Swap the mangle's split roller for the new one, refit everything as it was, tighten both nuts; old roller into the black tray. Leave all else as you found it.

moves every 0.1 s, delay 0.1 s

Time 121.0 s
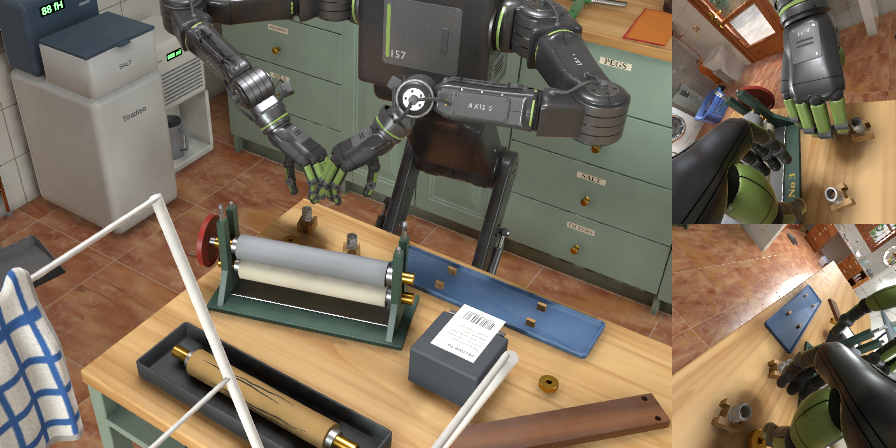C536 R487731587499598481594494466040t515519625i521574625m504574625r488574621l473576609e421669662 L507718566498600499600502508039t515480625i521426626m504426625r488426622l473423609e607671550

R500512506499494501500 L502539503
R501507502 L501529501
L501518500
L501507500
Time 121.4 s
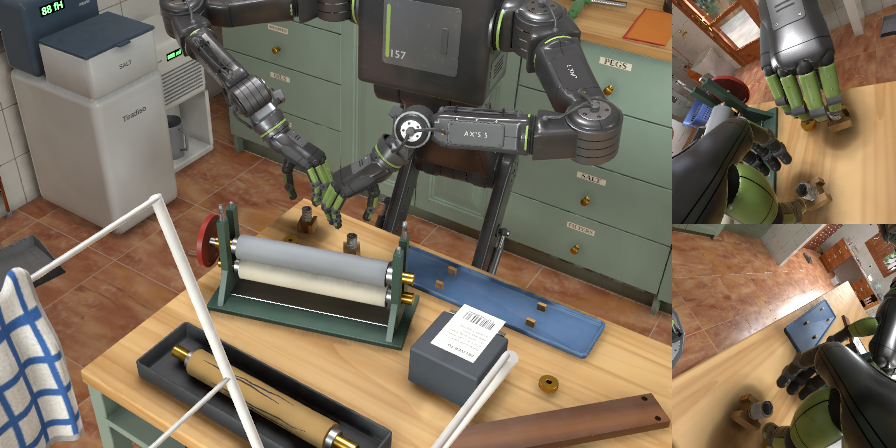C536 R487735589500598480596494474040t515519625i521574625m504574625r488574621l473576609e421671662 L508732568498600500600502506039t515480625i521426626m504426625r488426622l473423609e607678551

hold
L501499501
hold
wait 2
L501499500
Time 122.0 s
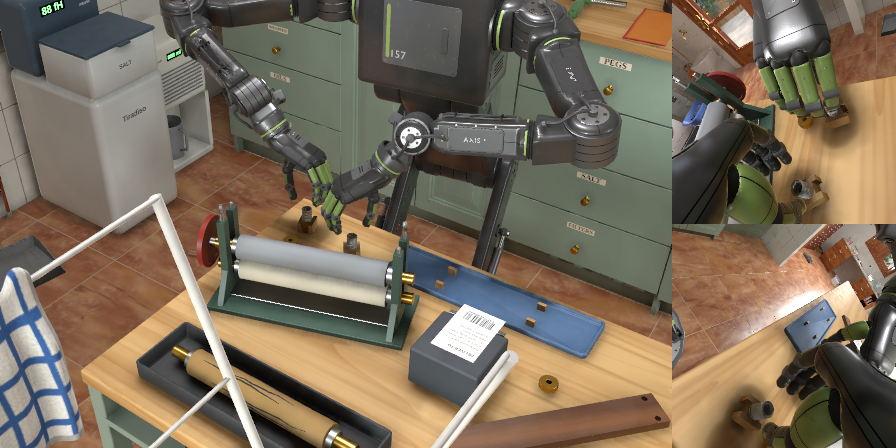C536 R487735589500598480596494474040t515519625i521574625m504574625r488574621l473576609e421671662 L508734568498600500600502507039t515480625i521426626m504426625r488426622l473423609e607679551

R501499500
L501500499
hold
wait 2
R501504500 L501504502500501500500
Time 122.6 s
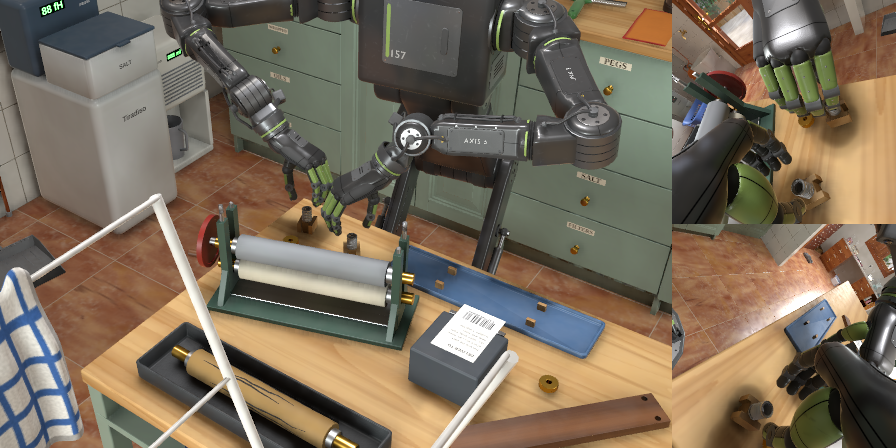C536 R487735589500598480596494474040t515519625i521574625m504574625r488574621l473576609e421671662 L508734567498600500600502507039t515480625i521426626m504426625r488426622l473423609e607679551

R501511500500501500500 L501510502500502500500
R501516500 L501516501
R501519500 L501519501500501500500
R501520500 L501520501
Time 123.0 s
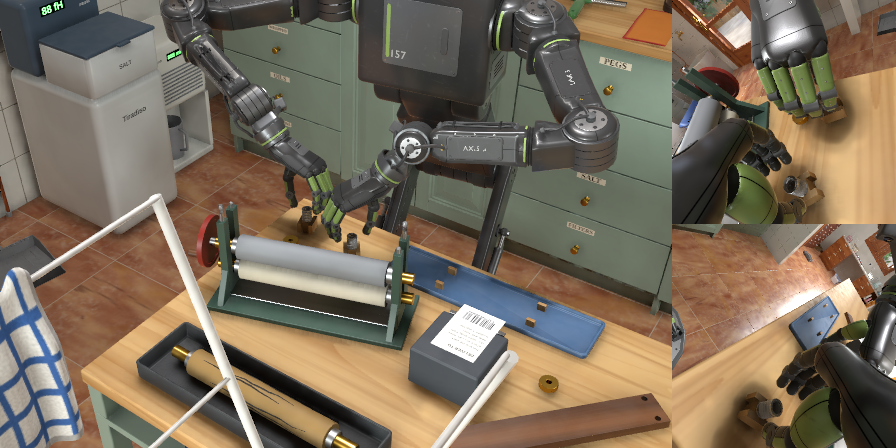C536 R487741589500598480596494473040t515519625i521574625m504574625r488574621l473576609e422673661 L508740567498600500600502505039t515480625i521426626m504426625r488426622l473423609e607681551

R501520501t500507499i500495500m500495500r500494500l500494500 L501519501t500493500i500507500m500505501r500506500l500506500
R500516501t500512499i500489500m500489500r500489500l500488500 L501516501t500496500i500504500m500503501l500507500
R501513501t500510500i500489500r500490500l500490500 L501513501t500491499i500505499m500502500r500506500l500507500
R501507501t500505499i500499500m500501500r500498500l500498500 L501507501t501481495i500510497m500505498r500506500l500506500
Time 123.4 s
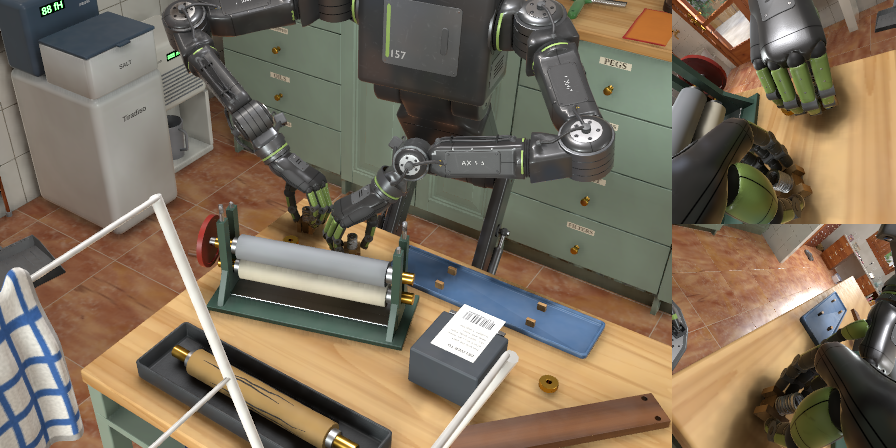C536 R487749589500598480596494473029t515525624i521568626m504568625r488566622l472568609e422677660 L508748568498600500600502504031t515476625i521431626m504429626r488431622l473429609e606686552

Rt502517495i500496498m500499498 Lt503472491i500515496m500508497
Rt504528490i499491496m500496497r500502500 Lt503473491i499516496
Ri499488496m500493497 Lm500508498r500505498
Ri499484496m500490497r500498500l500498500
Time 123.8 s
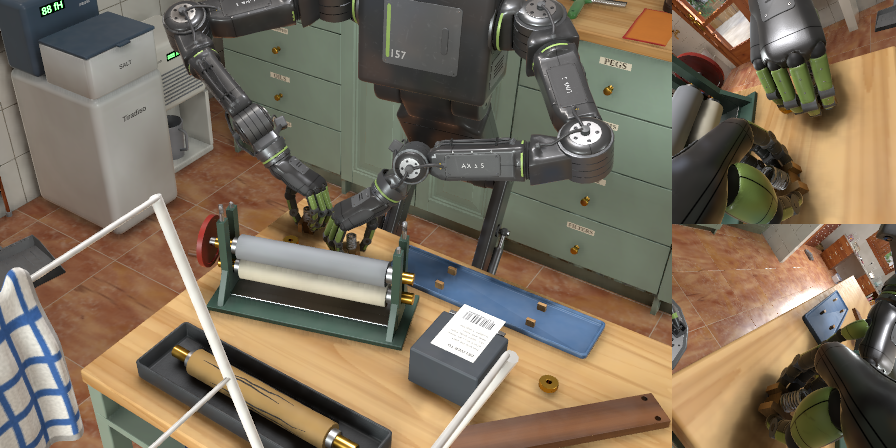C536 R487750589500598480596494473027t515529623i521570625m504571625r488566622l473568609e422678660 L508749568498600500600502504027t515472624i521432625m504430625r487435622l473434609e606687553

Rt502523492m500489497
Li500517495r500501500
Rt502524492
R501498500 L501499500
R501493500 L501494500
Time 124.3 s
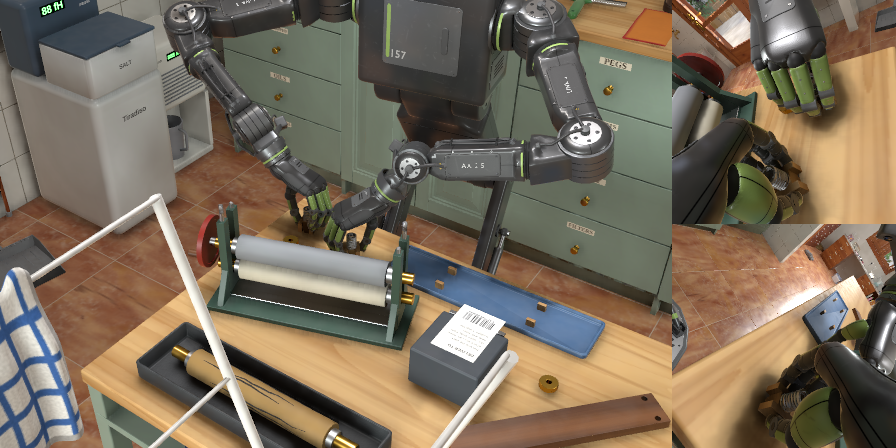C536 R487750589500598480596494473027t515529624i520570625m503570625r487565622l473566609e422678660 L508749568498600500600502504027t515472624i521432625m503430625r487437621l473434609e606687553

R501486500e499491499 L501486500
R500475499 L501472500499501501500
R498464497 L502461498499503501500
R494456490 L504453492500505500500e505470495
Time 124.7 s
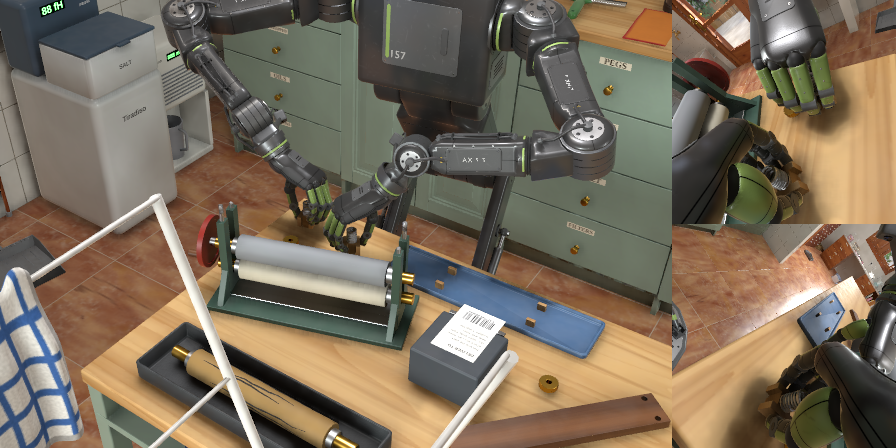C536 R487745588500598480596494473027t515528624i520570625m503570625r487565622l473566609e422675660 L508743567497600500600503504027t515472624i521432625m503430625r487437621l473434609e607684552

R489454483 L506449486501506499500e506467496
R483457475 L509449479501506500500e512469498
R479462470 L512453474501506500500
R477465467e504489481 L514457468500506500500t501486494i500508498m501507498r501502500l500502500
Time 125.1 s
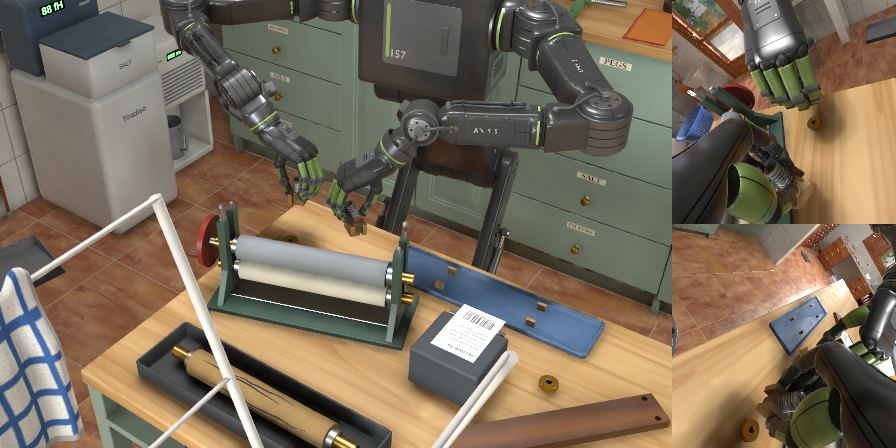C536 R480725579500598480596494473025t515529624i520570625m504568625r487564622l473566609e422668658 L511720560497600500600503494000t517454619i521444622m504436624r487438621l473434609e612669551

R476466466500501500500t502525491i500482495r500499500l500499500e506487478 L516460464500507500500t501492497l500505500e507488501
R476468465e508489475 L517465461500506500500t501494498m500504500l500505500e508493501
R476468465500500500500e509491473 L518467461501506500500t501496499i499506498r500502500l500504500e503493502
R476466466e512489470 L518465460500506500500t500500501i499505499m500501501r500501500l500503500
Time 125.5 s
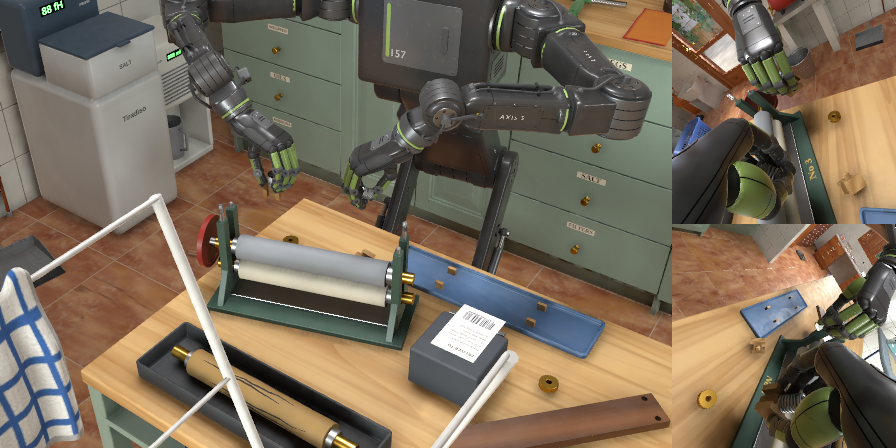C536 R471712566500598480596494472025t515529624i521570625m504568625r488564622l473566609e424664650 L517706546497600501599503486000t516451618i521443623m504441623r488440621l473438609e616665551

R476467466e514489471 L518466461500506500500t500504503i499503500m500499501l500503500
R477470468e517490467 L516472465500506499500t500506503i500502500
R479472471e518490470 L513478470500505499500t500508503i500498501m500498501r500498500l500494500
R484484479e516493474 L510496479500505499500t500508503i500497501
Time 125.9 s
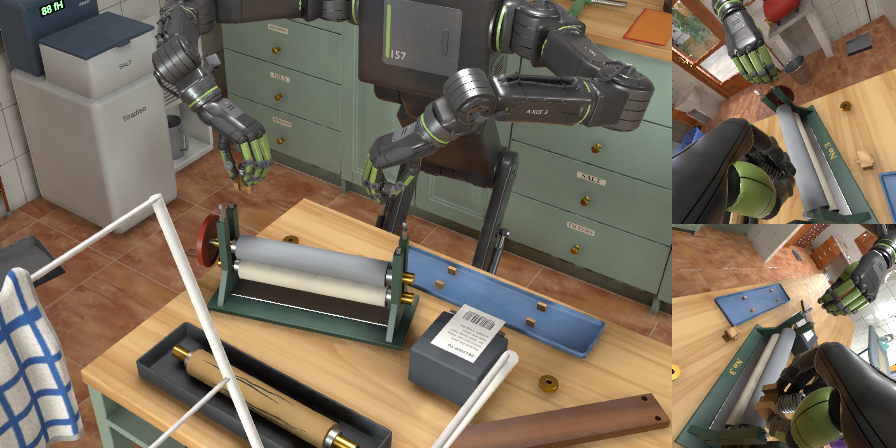C536 R459697549500598480596494473025t515529624i521570625m504568625r488564622l473565609e432658634 L525691527497600501597503476000t516456621i521444624m504441624r488440621l473442609e613661551

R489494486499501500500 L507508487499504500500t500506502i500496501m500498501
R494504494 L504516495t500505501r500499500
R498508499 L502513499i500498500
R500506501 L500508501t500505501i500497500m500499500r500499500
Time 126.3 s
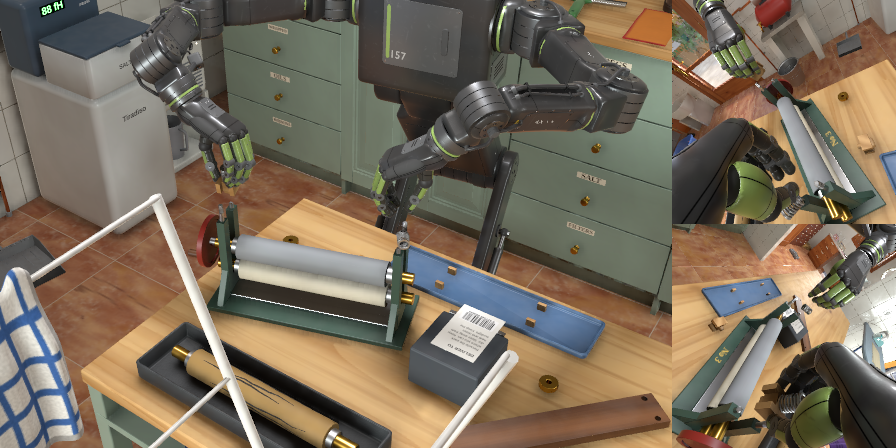C536 R455696543500598480596494472025t515529624i521570625m504568625r488564622l473565609e435659630 L527695522498600501596503472010t515464624i521440625m504439625r488438621l473435609e613663551

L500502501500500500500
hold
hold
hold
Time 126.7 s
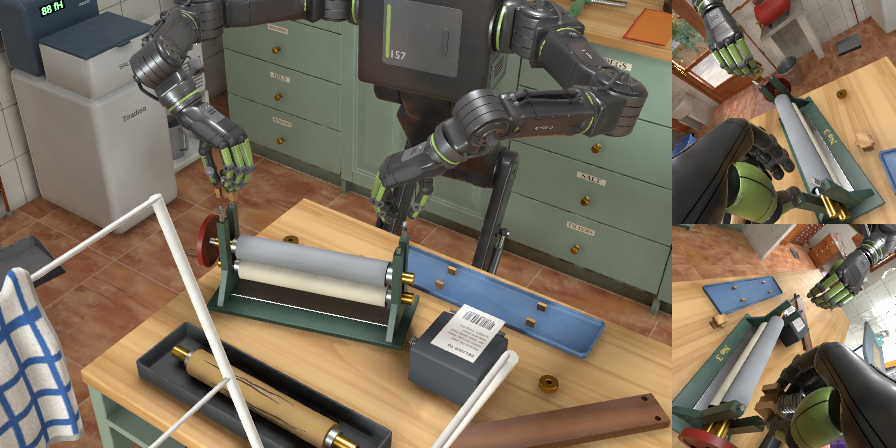C536 R455697543500598479596494472025t515529624i521570625m504568625r488564622l473565609e435659631 L527696522498600501596503472016t515468624i521437625m504438625r488437621l473435609e613664551

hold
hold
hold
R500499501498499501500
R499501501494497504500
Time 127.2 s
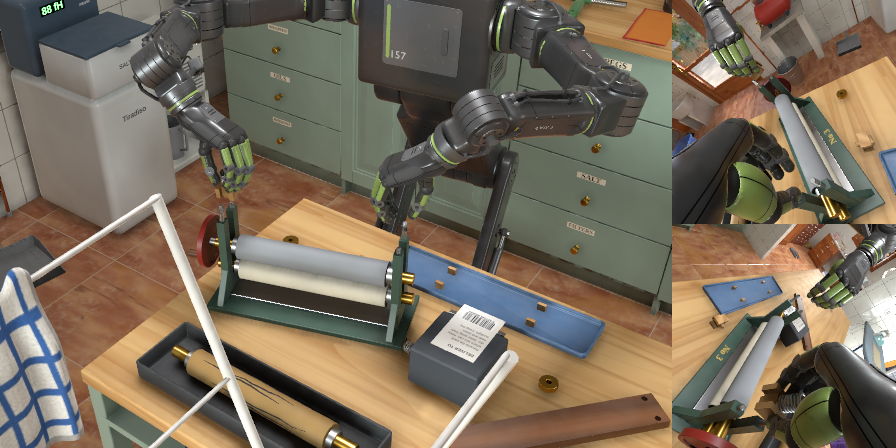C536 R455697543500598479596494472025t515529624i521570625m504568625r488564622l473565609e434659631 L527696522498600501596503472016t515468624i521437625m504438625r488437621l473435609e613664551

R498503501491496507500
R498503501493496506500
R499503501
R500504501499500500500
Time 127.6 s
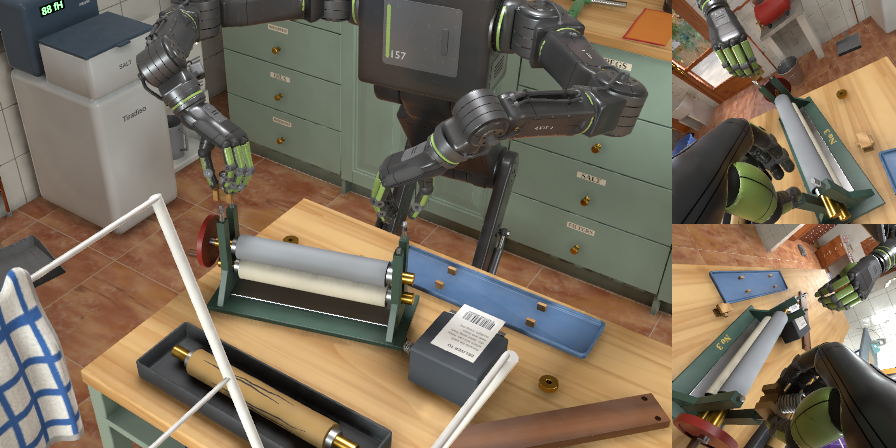C536 R454699543494595470597498477025t515529624i521570625m504568625r488564622l473565609e432660633 L527696522498600501596503472016t515468624i521437625m504438625r488437621l473435609e612664551

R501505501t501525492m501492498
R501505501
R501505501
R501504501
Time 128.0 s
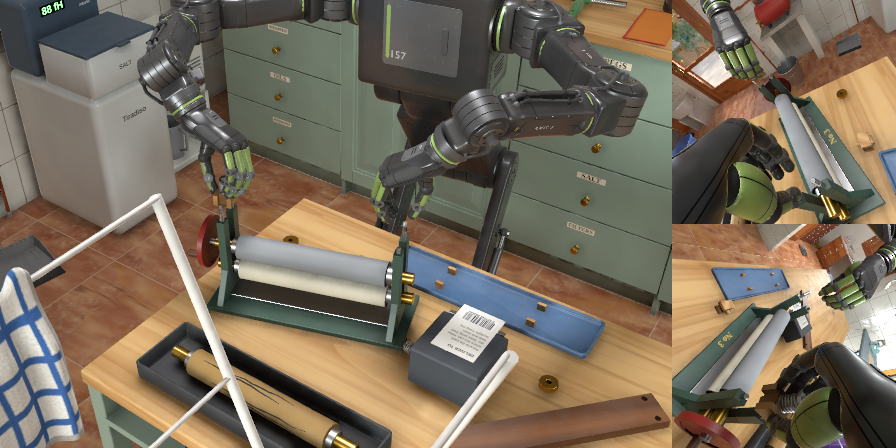C536 R454701542494595469597498477025t514529624i521570626m504568625r488564622l473565609e432662634 L527696522498600501596503472016t515468624i521437625m504438625r488437621l473435609e612664551

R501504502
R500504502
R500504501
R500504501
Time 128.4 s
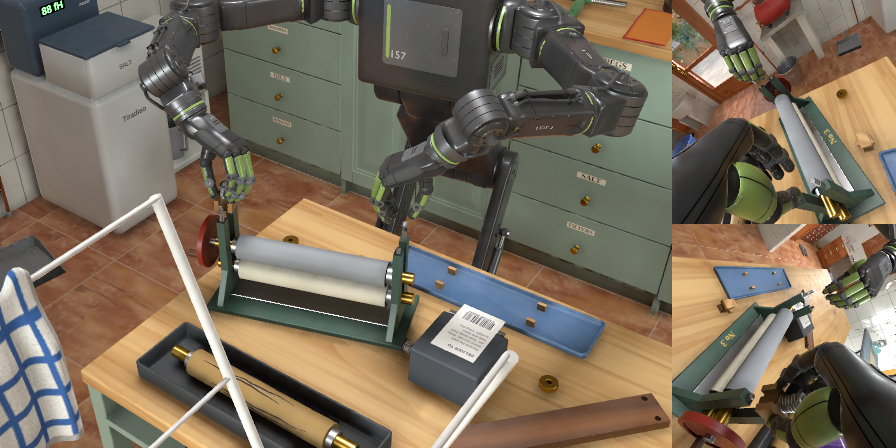C536 R454703543494595469597498477025t514529624i522570626m504568625r488564622l473565609e432663634 L527696522498600501596503472016t515468624i521437625m504438625r488437621l473435609e612664551

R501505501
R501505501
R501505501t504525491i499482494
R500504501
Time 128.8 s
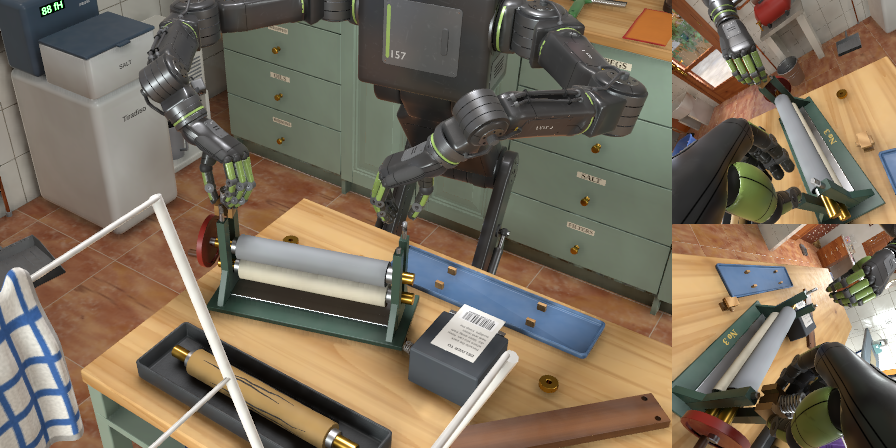C536 R454706542494595469597498477025t514529624i522570625m504568625r488564622l473565609e432664634 L527696522498600501596503472016t515468624i521437625m504438625r488437621l473435609e612664551

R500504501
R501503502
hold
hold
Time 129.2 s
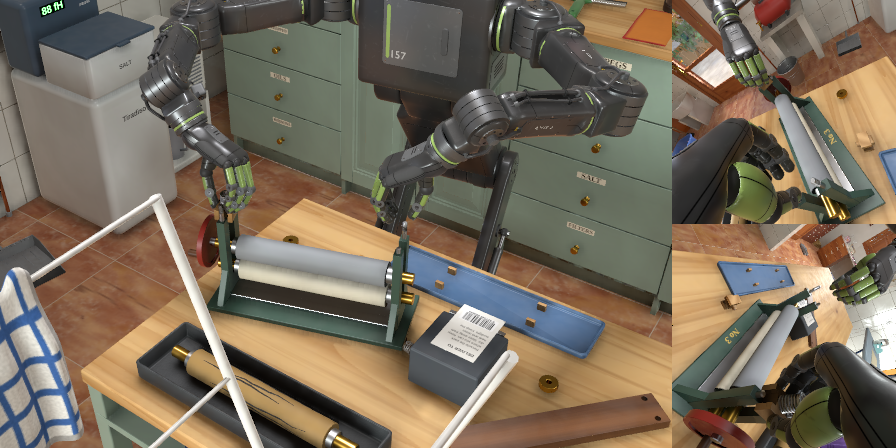C536 R454708542494595469597498477025t514529624i522570625m504568625r488564622l473565609e432665634 L527696522498600501596503472016t515468624i521437625m504438625r488437621l473435609e612664551

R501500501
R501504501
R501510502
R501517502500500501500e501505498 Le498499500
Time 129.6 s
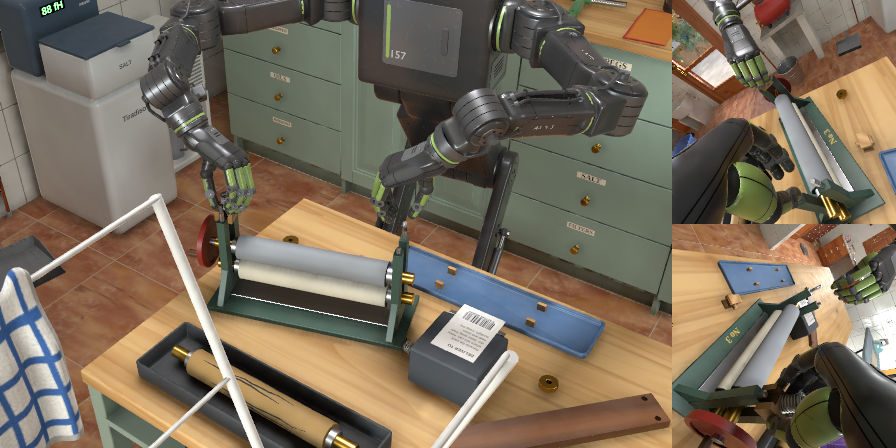C536 R454709543494595469597498477025t515529624i521570625m504568625r488564622l473565609e432665634 L527696522498600501596503472016t515468624i521437625m504438625r488437621l473435609e613663551

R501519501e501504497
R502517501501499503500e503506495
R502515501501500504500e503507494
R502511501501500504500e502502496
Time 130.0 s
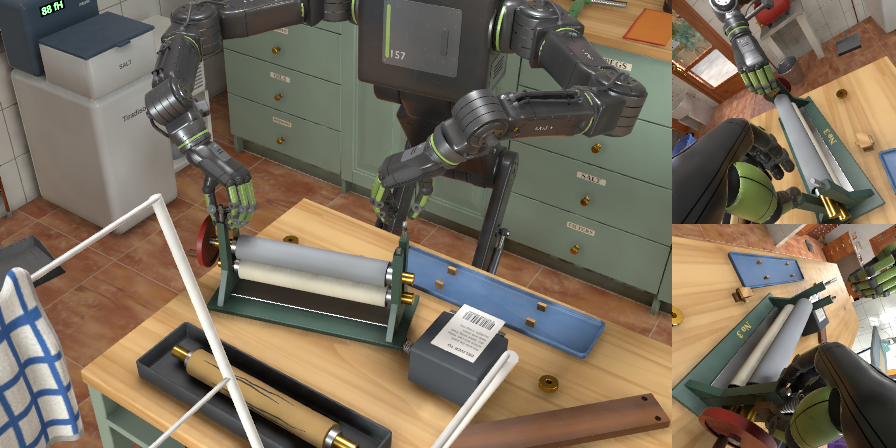C536 R454717543491595470597502477025t516529624i521570625m504567625r488564622l473565609e432668634 L527696522498600501596503472016t515468624i521437625m504438625r488437621l473435609e612664551

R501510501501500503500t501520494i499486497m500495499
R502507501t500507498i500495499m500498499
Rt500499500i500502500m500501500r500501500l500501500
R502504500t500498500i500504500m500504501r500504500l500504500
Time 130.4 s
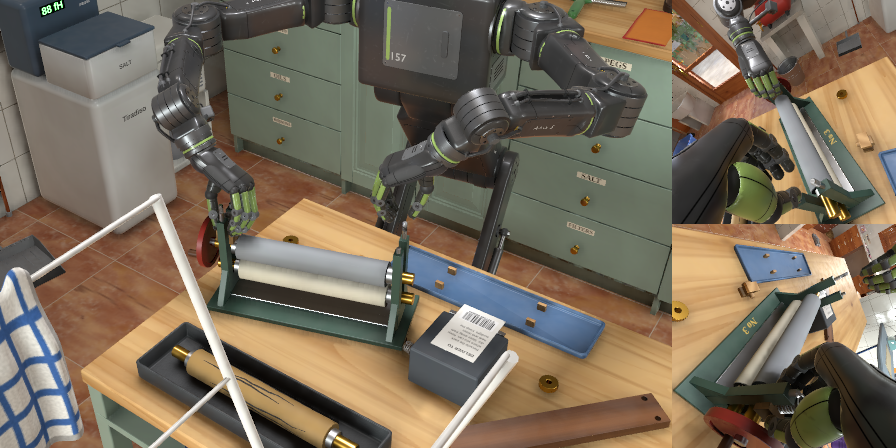C536 R454720542488595470597505477027t516526625i521569625m504567624r488564622l473565609e432668633 L527696522498600501596503472016t515468624i521437625m504438625r488437621l473435609e612664551

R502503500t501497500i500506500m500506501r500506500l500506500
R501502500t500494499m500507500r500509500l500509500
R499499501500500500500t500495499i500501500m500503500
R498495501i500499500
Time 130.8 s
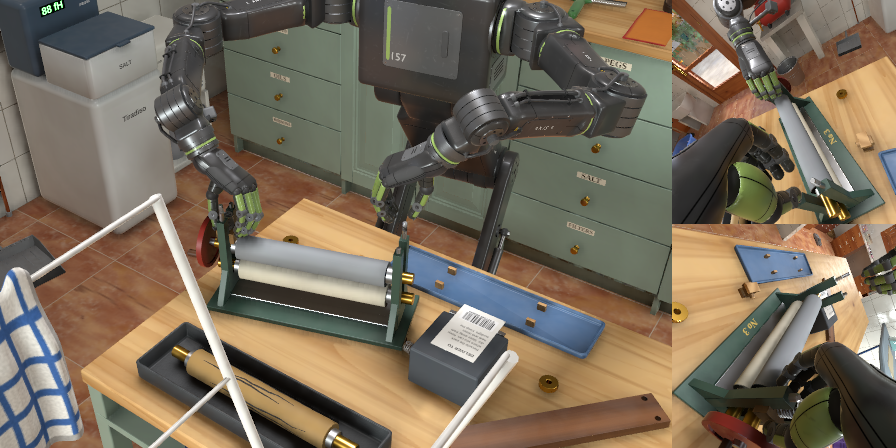C536 R455720542488595471597506477038t516522624i521575625m504573625r487571622l473573609e433668633 L527696522498600501596503472016t515468624i521437625m504438625r488437621l473435609e612664551

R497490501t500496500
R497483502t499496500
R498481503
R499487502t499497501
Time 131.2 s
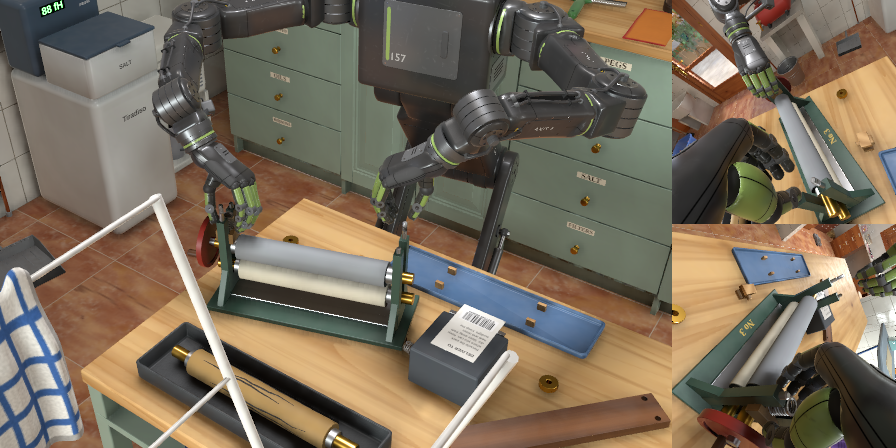C536 R455716542488595471597506477040t516519624i521574625m504573625r487574622l473576609e432667633 L527696522498600501596503472016t515468624i521437625m504438625r488437621l473435609e612664551

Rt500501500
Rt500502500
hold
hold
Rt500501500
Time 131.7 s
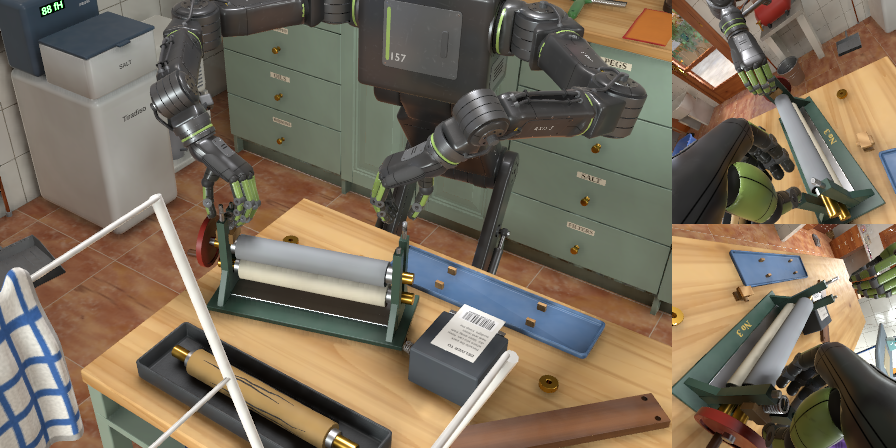C536 R454714542488595471597505477039t515520624i521574625m504573625r487574622l473576609e432666633 L527696522498600501596503472016t515468624i521437625m504438625r488437621l473435609e612664551

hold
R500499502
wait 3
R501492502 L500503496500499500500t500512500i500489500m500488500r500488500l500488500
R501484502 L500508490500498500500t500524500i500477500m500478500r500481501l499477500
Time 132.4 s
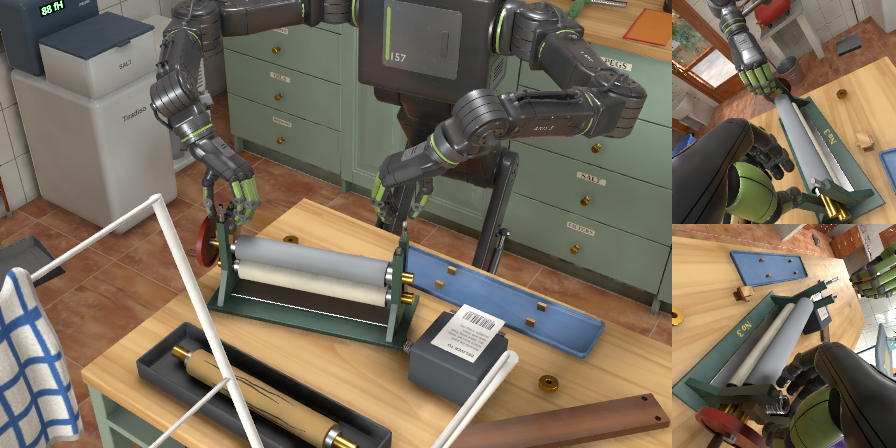C536 R454714543488595471597505477039t515520624i521574625m504573625r487574622l473576609e432666633 L527696522498600501596503472016t515468624i521437625m504438625r488437621l473435609e612664551

R501474501 L500517482498493501500t500524500i500476501m500481501r500476500l500480500
R502467501 L499524475497487501500i500485500m500485500l501489499
R506465501503502499500 L500529474497483501500m500492500
R513470502507504497500t500496500i500504500m500505500r500505500l500505500 L499531476496482501500l501499500
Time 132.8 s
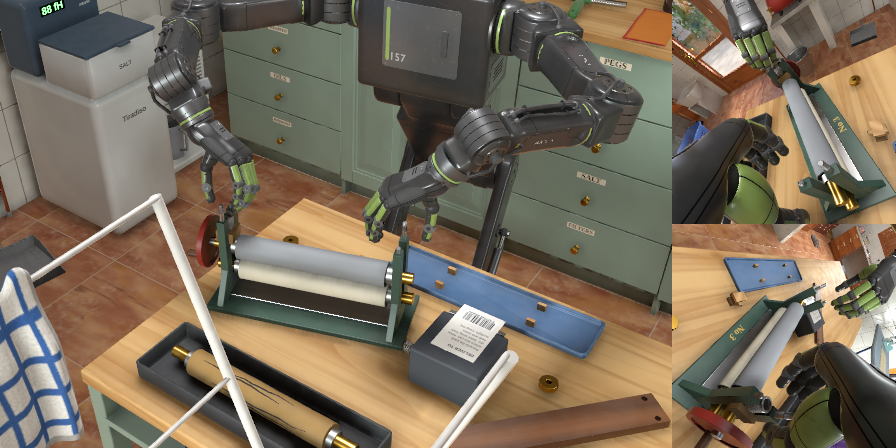C536 R454705543488595471597505477039t515520624i521574625m504573625r487574622l473576609e432662633 L527703514497600499598503482064t515493625i521413626m504416626r488413622l472412609e611667550

R525485504510505496500e510487488 L500535481496482501500l500499500
R536500505511506496500e509492489 L500538486496481501500l500498500e507512502
R544511507512508495500m500501500r500501500e508499489 L500540493495481501500e508510502
R548515508512508494500e509503488 L499541498495483501500e506510503
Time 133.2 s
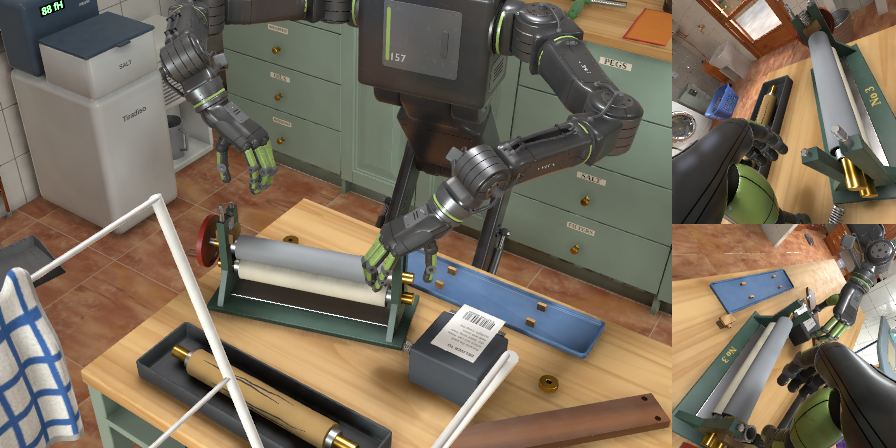C536 R464698544491598484596504471046t515517624i521577625m504578625r487578622l473580609e436656630 L526719505497600494599504510069t515495625i521411625m504411626r488411621l473410609e613673551

R550518509512508494500 L500542501497488500500
R551518509512508494500 L500539501498494500500
R551519508512507493500 L500530501l499498499
R549519508512507492500e513508484 L500518501
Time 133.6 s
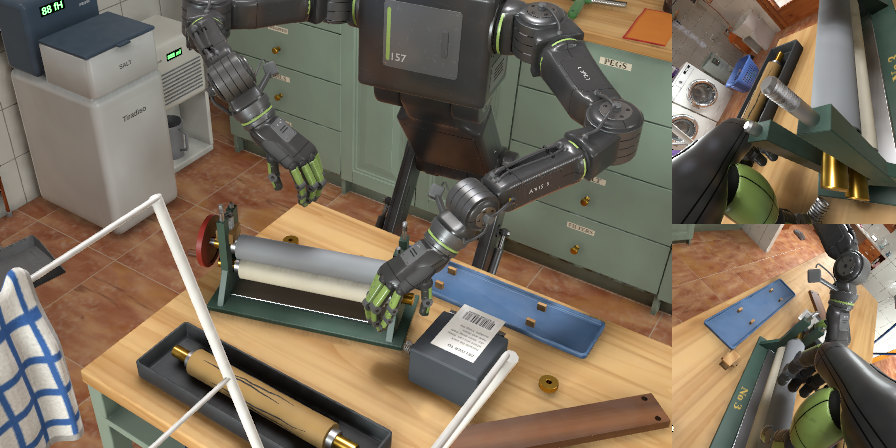C536 R486706549498600504592503460047t515516624i521577625m504578625r487578622l473580609e439658625 L526737504498599489596505528069t515495625i521411625m504411626r488411621l473411609e615678552

R549519509512508492500 L500507502
R546520508511508492500 L500501502
R536529507510508492500
R524537505508507493500
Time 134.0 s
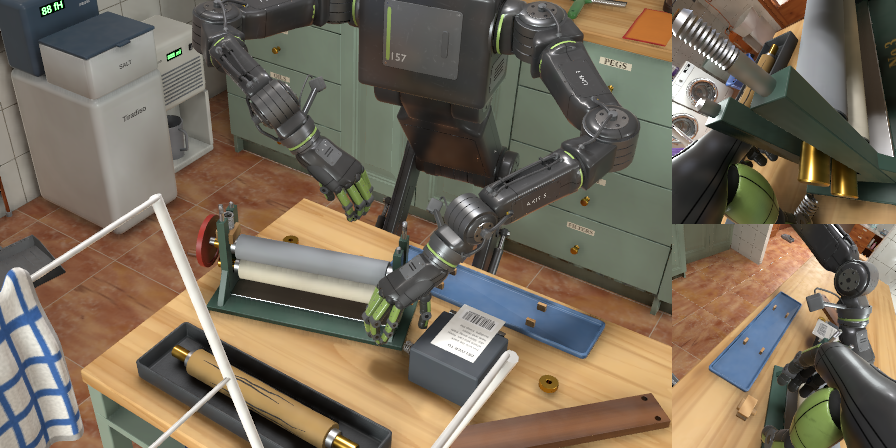C536 R510716553513596523586501449047t515516624i521578625m504578625r487578622l473580609e446665617 L526742504498599489596505528069t515495625i521411625m504411626r488411621l473412610e614681552

R511543503505504496500e507526494
R503542502e506522496
R499532501
R499520502
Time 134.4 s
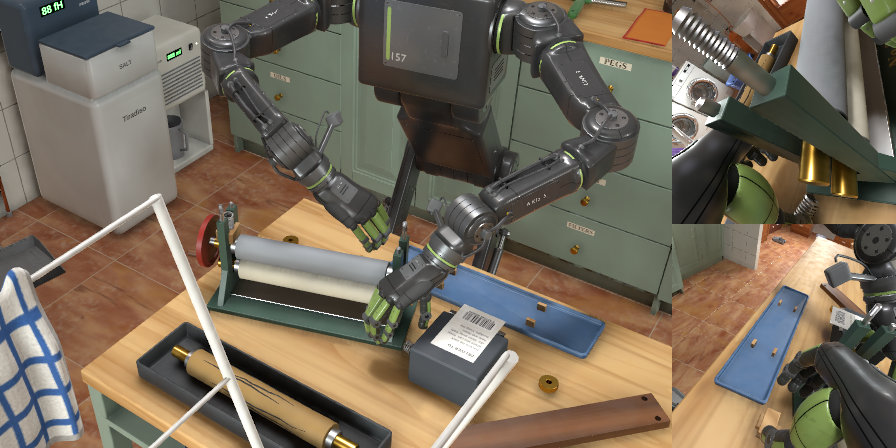C536 R515734554519594529583501445047t515516624i521578625m504578625r487578622l473580609e448674616 L526742504498599489596505528069t515495625i521411625m504411626r488411621l473412610e614681552

R499508501
hold
R500498501
hold
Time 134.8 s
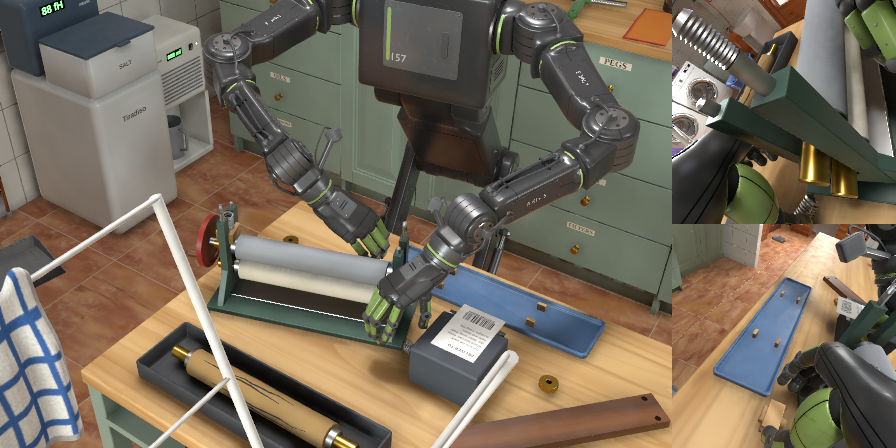C536 R514738554519594529583500445047t515516624i521578625m504578625r487578622l473580609e448676616 L526742504498599489596505528069t515495625i521411625m504411626r488411621l473412610e614681552

hold
hold
L499499502
R499499501 L499499503
hold
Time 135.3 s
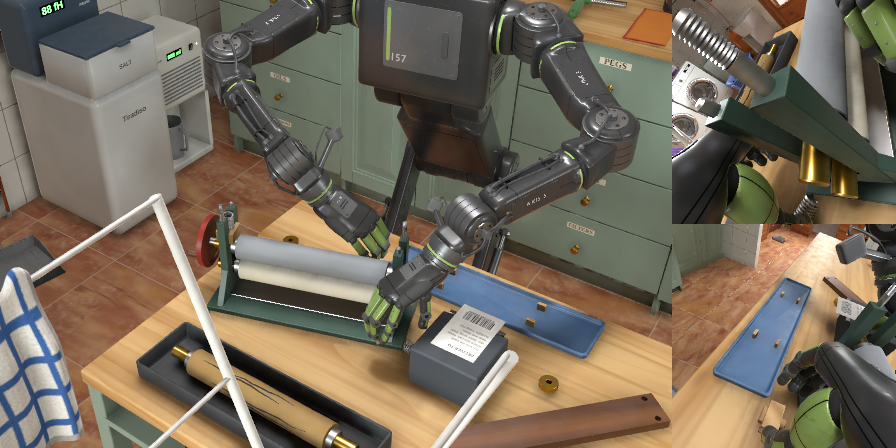C536 R514738554518594529583500445047t515516624i521578625m504578625r487578622l473580609e448676616 L526742504498599489596505528069t515495625i521411625m504411626r488411621l473412610e614681552

R499499502
hold
hold
R500504502500501499500 L499502501500499500500
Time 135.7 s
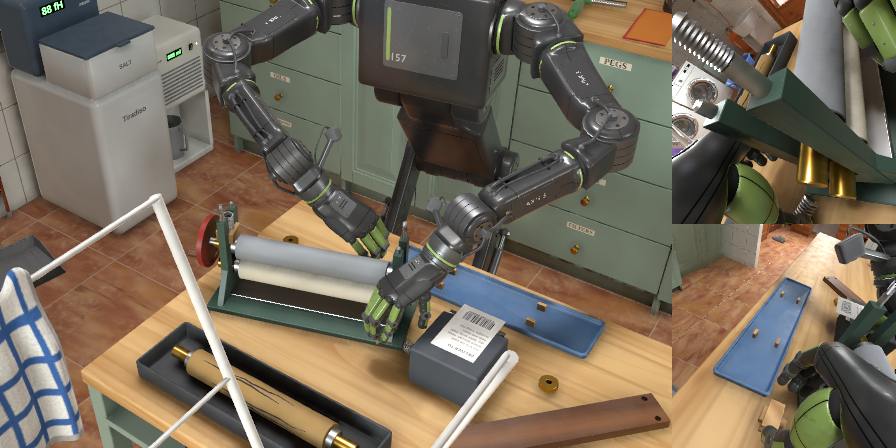C536 R514738554519594529583500445047t515516624i521578625m504578625r487578622l473580609e448676616 L526742504498599489596505528069t515495625i521411625m504411626r488411621l473412610e614681552

R500511502500502499500 L499507500
R500517502 L499510500
R500519502t500506500i500494500m500494500r500494500l500495500 L499511500
R500516502t500512500i500488500m500488500r500488500l500489500 L499511501
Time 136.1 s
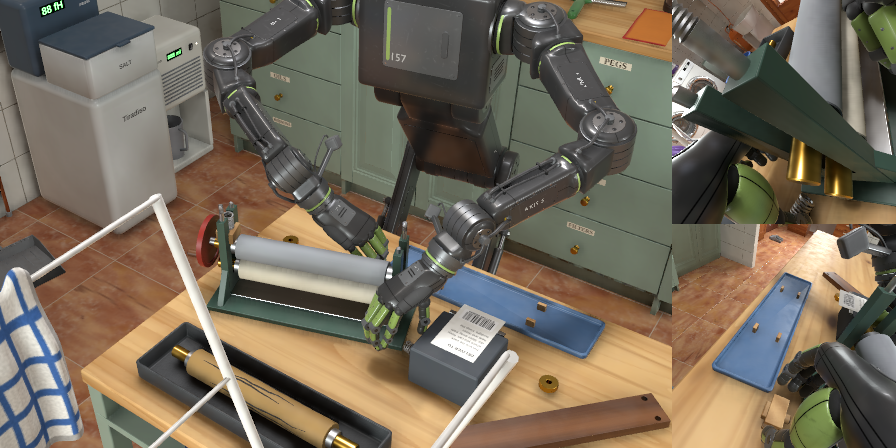C536 R514743554520594529582500443047t515516624i521577625m504578625r487578622l473580609e448679616 L526746503498599489596505529069t515495625i521411625m504411626r488411621l473412610e614682552

R500513502i500488500m500488500r500488500l500489500 L499511502
R500506501t500502500i500499500m500499500r500495500l500494500 L500509501
R500503502t500506498i500500499m500501499r500498500l500498500 L500507501r500502500l499499500
R500503502500500501500 L500504500499500500500t500495500i500503500m500502500
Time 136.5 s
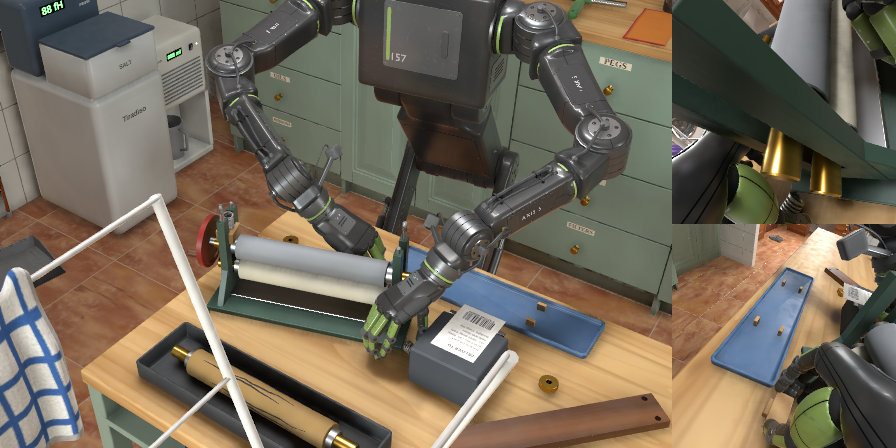C536 R515747555520594528582500443032t516523624i521569625m504571625r487567622l473569609e449683616 L526751504498599489596505529069t515495625i521411625m504411626r488411621l473413610e612686553

Rt499508498i500496499m500497499r500498500l500497500 L499500499498499499500t500496500i500504500m500505500r500505500l499501500
Rt499508499i499495500r500498500 L500499498497499499500t500496500i500504500
Rt499509499 L499498499497499499500t500496500m500502500r500505500l500504499
Rt499511498i499494499m500496499 L500499499497499499500i500504500m500504500l500502499
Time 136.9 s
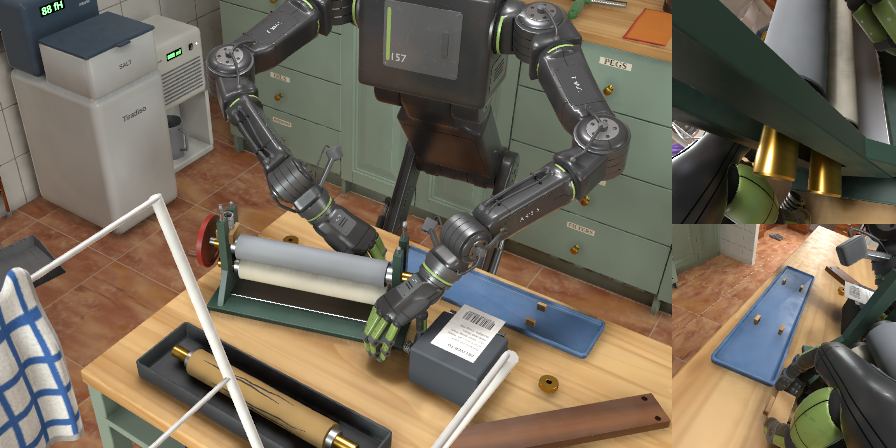C536 R515747554519594528582500443031t516524624i521569625m504570625r487565622l473567609e449682616 L526751502499599486595505529060t516491625i521415625m504416626r488416621l472414610e612685553

L499498498497499499500t500497500i500502500m500502500r500505500l500504499
Rt500513497i500493498 L499499498497499499500t500490499i500506500m500504499l500503500
Rt500514497i500493498 L499499499497500499500t500488498i500507499m500504499r500505500l500505500
Rt500515497i500492498m501495499 L500499499497500498500t499496500i500505500m500505500
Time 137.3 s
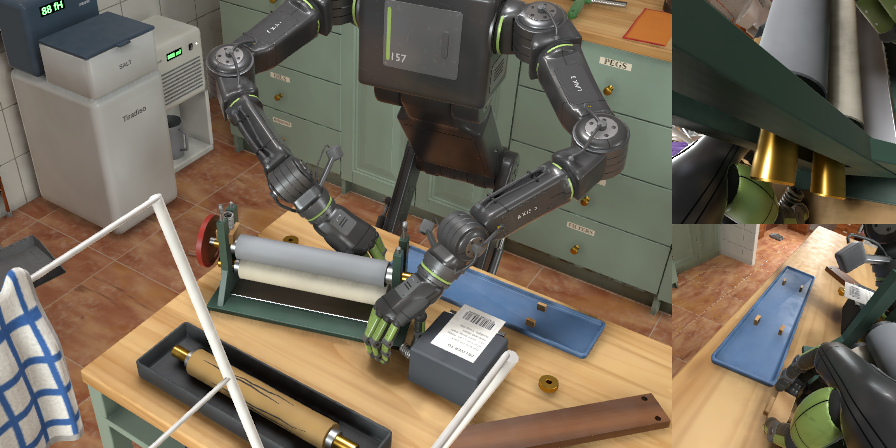C536 R515747554519594528582500443030t516524624i521569625m504570625r487564622l473566609e449682616 L525751501501598481595505530045t516481624i521422625m504420625r488422621l472420609e611685552

Rt500516496 L500499498497499498500t499499500i500505500m500504500r500505500l500505500
Rt500517496i499492498 L499499498497499499500m500504501
Rt500518495i499491498m500494498 L499499498497499499500i500501500m500500501r500504500l500504500
L500498499497499499500t501492499i500503499m500502499r500503500l500503500e498495499
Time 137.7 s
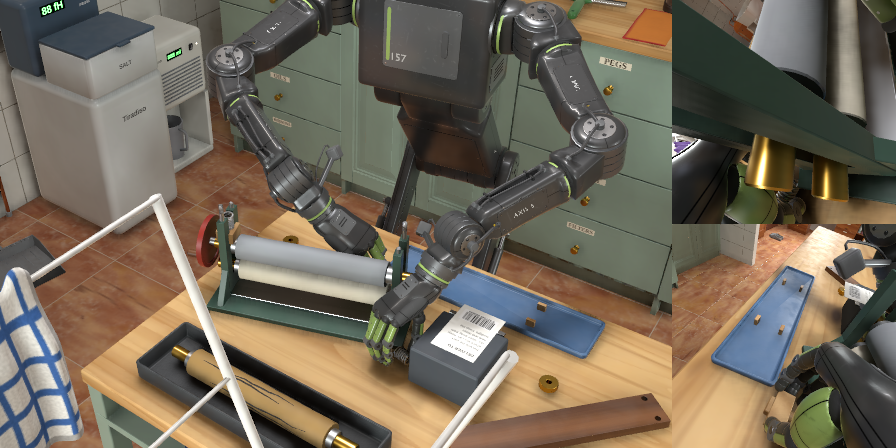C536 R515747554519594528582500443030t516525624i522568625m504570625r487564622l473566609e449682616 L525752500503597478595504531039t515480624i521426625m504424625r488426621l472424609e611685552

L500498499497499499500t500497500i500505500m500506499r500504500l500505500
L501499499496499499500t500498501m500505500r500504500
L502500501497500498500t500499501m500504501r500504500l500505500
L503499501497500498500t500497500i500504500m500504500r499504500
